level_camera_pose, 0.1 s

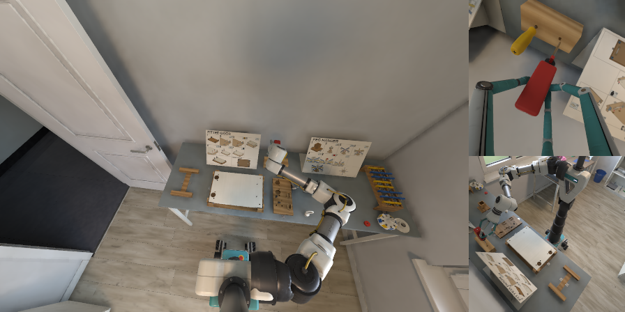R 270 884 693, 14 69 71, -98 -2 21, 26, tips 0 -45 197, 6 4 198, -3 5 197. Base. Camera 1984, 0 82 57, 100 0 0
R567721423514569571402498521026t500500500i500500500m500500500 B500500500

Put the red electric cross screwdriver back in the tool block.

R568724423516568572402500521011t500532494i493479492m501479495
